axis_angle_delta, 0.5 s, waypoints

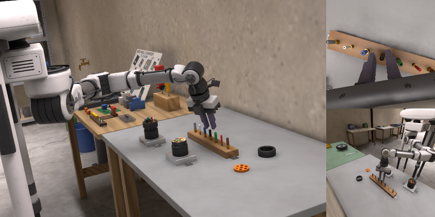R 782 139 941, 28 19 -94, 56 -83 0, 19. Base. Camera 212 -1230 1408, 27 93 -25, 95 -31 -11

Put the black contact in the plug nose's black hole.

position: -0.1 -0.1 -0.7; gripper: 0.0
base: 0.0 0.0 0.0
